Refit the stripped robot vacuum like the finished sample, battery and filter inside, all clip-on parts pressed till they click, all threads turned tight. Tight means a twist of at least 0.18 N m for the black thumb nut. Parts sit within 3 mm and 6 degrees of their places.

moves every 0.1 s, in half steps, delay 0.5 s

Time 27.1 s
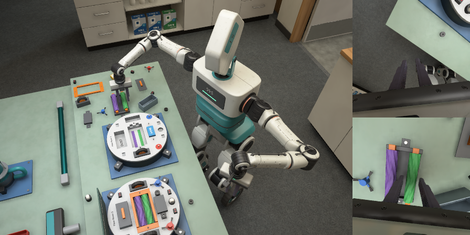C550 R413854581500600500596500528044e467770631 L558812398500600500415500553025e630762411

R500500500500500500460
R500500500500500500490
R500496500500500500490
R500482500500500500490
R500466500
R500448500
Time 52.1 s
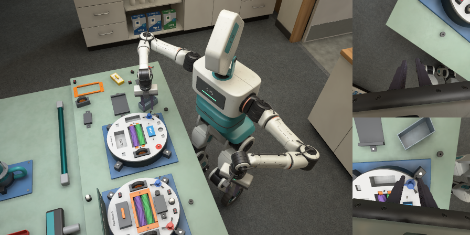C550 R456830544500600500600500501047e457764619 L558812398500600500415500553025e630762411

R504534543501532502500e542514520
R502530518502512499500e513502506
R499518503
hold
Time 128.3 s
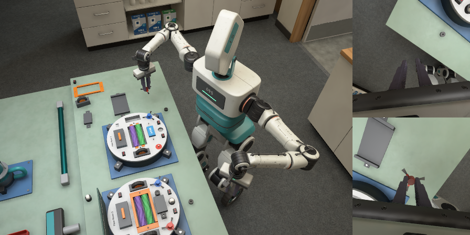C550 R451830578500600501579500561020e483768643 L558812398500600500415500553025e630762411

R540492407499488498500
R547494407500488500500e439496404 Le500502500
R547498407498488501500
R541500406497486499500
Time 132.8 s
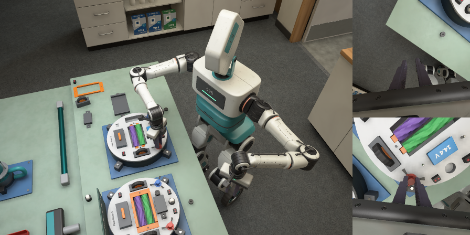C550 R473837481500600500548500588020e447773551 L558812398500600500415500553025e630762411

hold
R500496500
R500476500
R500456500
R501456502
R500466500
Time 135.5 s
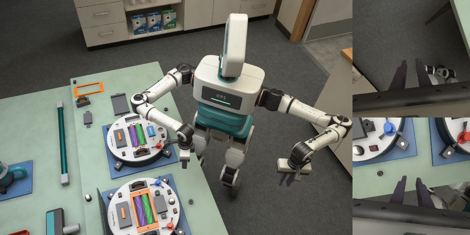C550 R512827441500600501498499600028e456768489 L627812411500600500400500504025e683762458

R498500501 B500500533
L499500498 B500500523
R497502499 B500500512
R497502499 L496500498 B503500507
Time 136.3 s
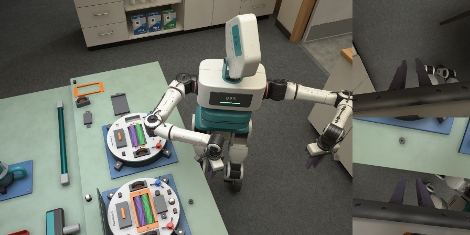C550 R540827429500600500472500596028e472768461 L658812431500600500402500478025e700762491

L502500499 B542502565
B543503566
B540503563
B535502555
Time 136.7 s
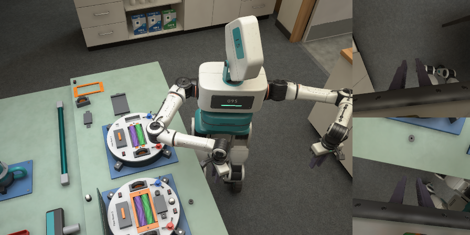C550 R549827419500600500463500593028e479768444 L666812431500600500405500469025e703762494

R499500503 L499500503 B528501543
B518500528
L497500499 B507500512
R497498502 L497498499
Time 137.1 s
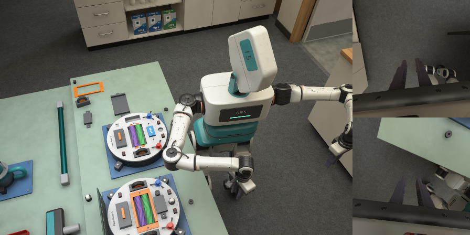C550 R573827398500600500445499584028e499768409 L686812433500600500413500451025e709762503

hold
hold
hold
hold
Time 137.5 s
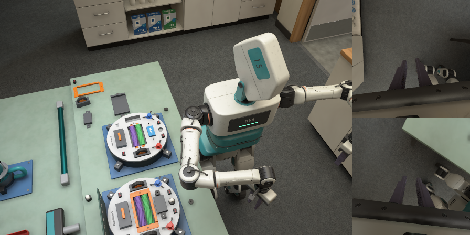C550 R585827390499600500438499578028e511768394 L694812436500600500418500443025e710762508

hold
R469496504500508500516
R438492507500518500500
R414488511499524498500
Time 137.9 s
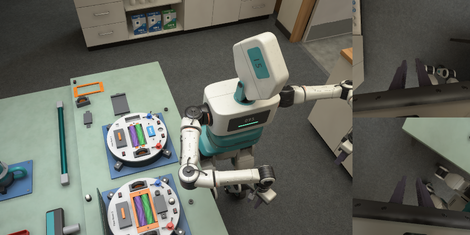C550 R585827391500600500438500578028e510768395 L694812436500600500418500443025e710762507

R401486513500526500500
R396486513501528502500
R396486513501530502500
R394484514503530501500
R393486512503528501500
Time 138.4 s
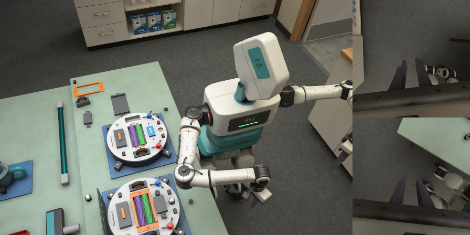C550 R575826392500600500445500584044e498768397 L694812436500600500418500443025e710762507

R395486511501528502500
R396486513501528502500
R396486513501528502500
R395486511501528502500
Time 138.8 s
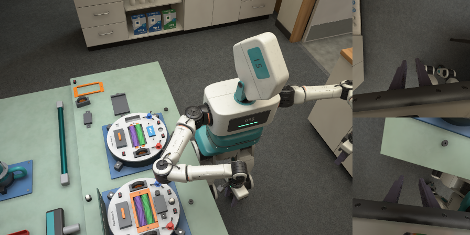C550 R552823395500600500465501594044e476768406 L694812436500600500418500443025e710762507

R396486513501528502500
R396486513501530502500
R396486513500530500500
R396486513500528500500
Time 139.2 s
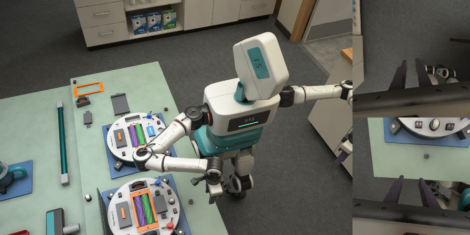C550 R529819397501600500486500599044e457768423 L694812436500600500418500443025e710762507

R393486512501528502500
R395486511499528503500e482506574
R396486513499528503500e488508570
R396486513501528502500e493506562
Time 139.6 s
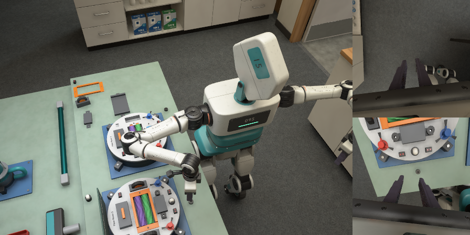C550 R506816400501600500509500600044e444767445 L694812436500600500418500443025e710762507

R395486511501530502500e498492559
R395486511501530502500e501474557
R396486513501528502500e502464551
R396486513499528503500e506454546
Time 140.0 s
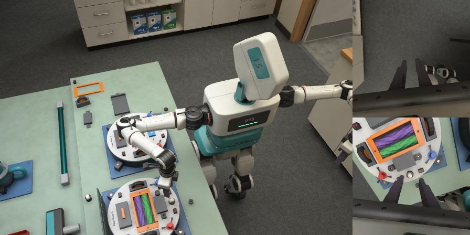C550 R482813403501600500530500595044e440768463 L694812436500600500418500443025e710762507

R397486510498528501500e509446535
R395486511499528503500e510448527
R395486511499528503500e508466512
R395490511499528503500
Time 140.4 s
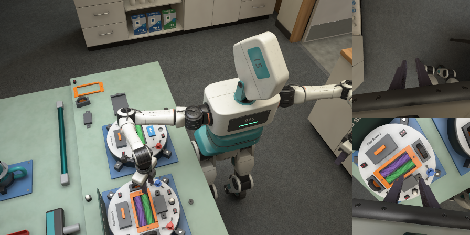C550 R459810406501600501551499586044e440764476 L694812436500600500418500443025e710762507

R395496511498530501500
R395500511500530500500
R395500511501528502500
R395502511501528502500
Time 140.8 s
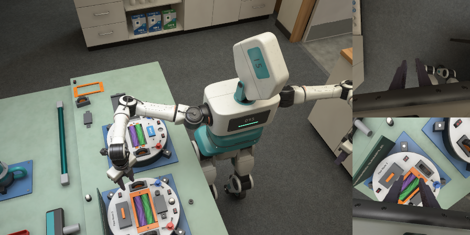C550 R435807408501600500569499573044e442754481 L694812436500600500418500443025e710762507

R395502511499528503500
R400512511499528503500
R426546508501520502500
R456584502501512502500
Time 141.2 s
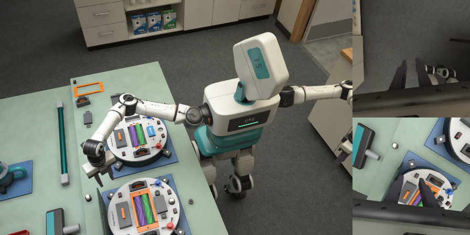C550 R412805411501600500583499555044e441753477 L694812436500600500418500443025e710762507

R476600499501506504500
R486604500499504503500
R490600499
R492590498500502500500
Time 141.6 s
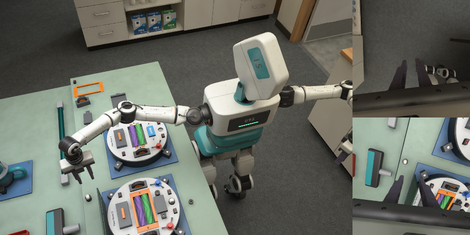C550 R392806413501600499592499539044e441754467 L694812436500600500418500443025e710762507

R496568501
R500544500
R500520500
hold
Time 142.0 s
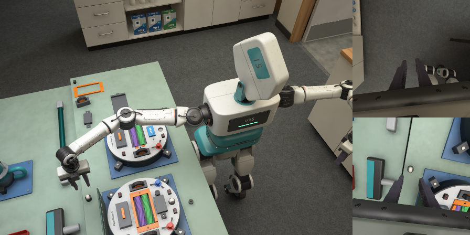C550 R384829414500600500595500532044e440761464 L694812436500600500418500443025e710762507

hold
R501522502
R502544503
R501552502
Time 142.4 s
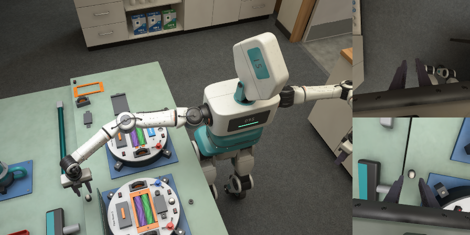C550 R383842414501600500595500532044e440763462 L694812436500600500418500443025e710762507

R500548500
R500538500
R500526500
R498512501
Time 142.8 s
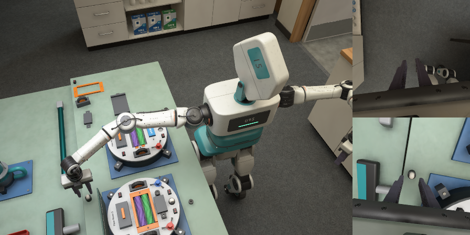C550 R383845414500600500595500532044e440764461 L694812436500600500418500443025e710762507

hold
hold
R500500500501500502460
R500500500501500502460
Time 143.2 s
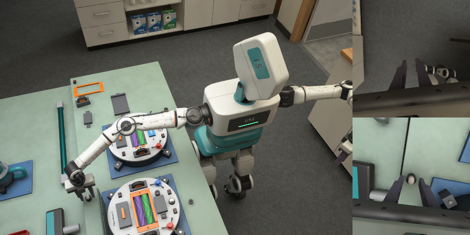C550 R384856415500600500595500532044e441767458 L694812436500600500418500443025e710762507

R500500500500500500460
R500500500500500500464
hold
hold
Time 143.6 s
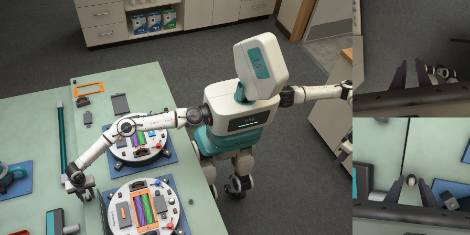C550 R384857415500600500595500532044e441767458 L694812436500600500418500443025e710762507

R500496500
R502470499e496498519
R500438500e496492527
R499416503e496482524
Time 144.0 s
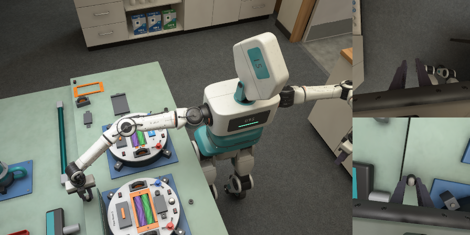C550 R384857415500600500595500532027e441767458 L694812436500600500418500443025e710762507

R501412502
R500428500
R500454500
R500478500
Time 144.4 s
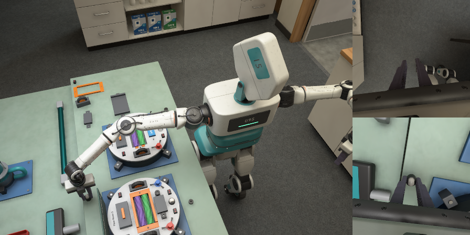C550 R384850414499600500595501532027e440766461 L694812436500600500418500443025e710762507

hold
R500500500499500498500
hold
hold
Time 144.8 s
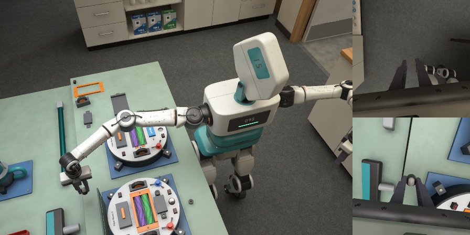C550 R384834415500600500595500532027e440762464 L694812436500600500418500443025e710762507

B499500500
B495500500
B488500500
B479500500
